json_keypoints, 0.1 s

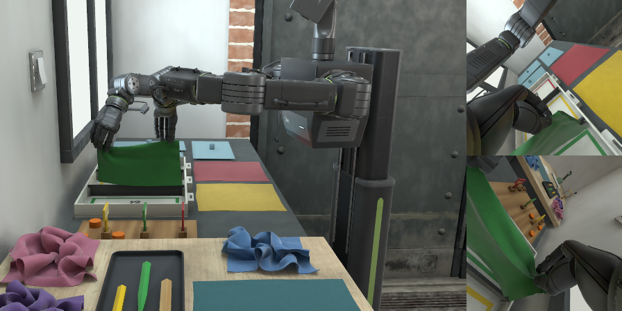R 663 -95 156, 33 -6 -94, 22 98 2, 0, tips 13 28 104, 21 38 104, 2 37 105, -10 38 102, -23 40 91. L 478 -67 183, 0 -2 -100, 15 99 -2, 0, tips 13 -36 103, 18 -47 106, 4 -44 105, -11 -40 102, -23 -42 92. Base. Camera 681 1340 501, -26 -93 -25, -97 26 3
{"right": {"points": [623.1, -87.5, 268.8, 660.8, -104.4, 155.7, 665.2, -84.9, 156.1], "thumb": [13.4, 28.2, 103.9], "index": [21.0, 37.8, 104.1], "middle": [2.5, 37.2, 104.8], "ring": [-10.2, 38.4, 102.4], "little": [-23.2, 40.1, 91.2]}, "left": {"points": [478.7, -64.5, 302.9, 480.0, -56.7, 182.8, 476.9, -76.4, 183.1], "thumb": [12.5, -36.2, 103.3], "index": [17.5, -47.2, 105.7], "middle": [3.6, -44.4, 105.0], "ring": [-10.8, -40.2, 102.4], "little": [-23.4, -41.6, 91.9]}, "base": [0.0, 0.0, 0.000]}

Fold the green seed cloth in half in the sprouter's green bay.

{"right": {"points": [627.5, -81.5, 265.0, 665.2, -98.5, 151.9, 669.6, -79.0, 152.2], "thumb": [14.2, 41.6, 99.4], "index": [16.8, 30.2, 100.8], "middle": [3.6, 34.2, 102.8], "ring": [-10.2, 38.9, 102.4], "little": [-23.3, 40.6, 91.7]}, "left": {"points": [482.8, -64.0, 300.3, 484.0, -56.2, 180.1, 481.0, -75.9, 180.5], "thumb": [14.4, -47.7, 98.4], "index": [17.2, -38.9, 102.5], "middle": [3.2, -41.0, 103.7], "ring": [-10.8, -40.3, 102.0], "little": [-23.2, -42.3, 91.8]}, "base": [0.0, 0.1, 0.000]}
